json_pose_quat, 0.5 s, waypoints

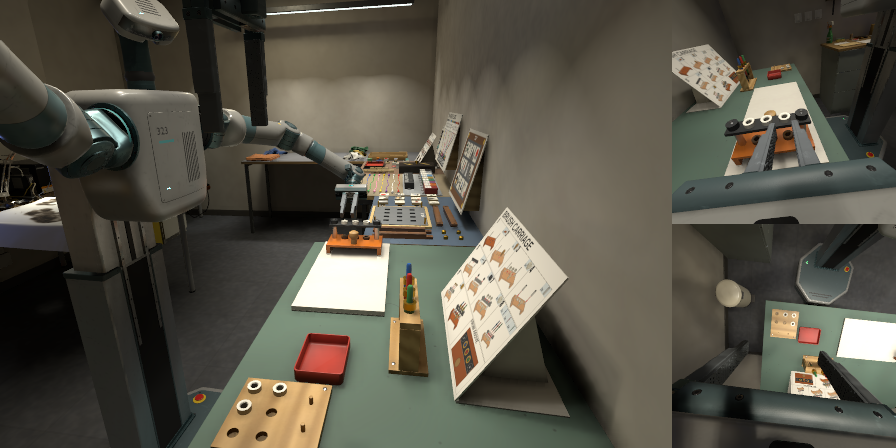R 463 -345 513, 0 0 -100, 0 100 0, 128. L 452 514 134, 3 -92 -39, -100 -3 -1, 29. Base. Camera 698 -831 528, -20 93 -30, 98 20 -3
{"right": {"position": [0.463, -0.345, 0.513], "rotation": [0.001, 0.000, -1.000, 0.001], "gripper": 0.128}, "left": {"position": [0.452, 0.514, 0.134], "rotation": [0.381, 0.596, -0.581, 0.401], "gripper": 0.029}, "base": [0.000, 0.000, 0.000]}

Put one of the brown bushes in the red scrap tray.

{"right": {"position": [0.463, -0.345, 0.512]}, "left": {"position": [0.449, 0.513, 0.073], "rotation": [0.391, 0.595, -0.571, 0.409]}}
